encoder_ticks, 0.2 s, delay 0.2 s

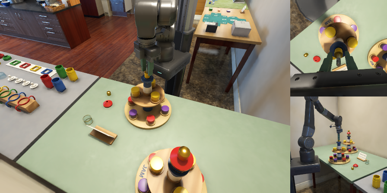R joints -34 21 99 0 61 44, 424 166 275, 0 0 -100, 17 99 0, 33. Torso joints 458. Base. Camera 799 498 626, -51 -48 -72, -66 75 -3
1661,2281,3172,2047,2738,2546,33,458,0,0,2048

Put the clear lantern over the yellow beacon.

1734,2281,3106,2046,2804,2535,57,458,0,0,2048
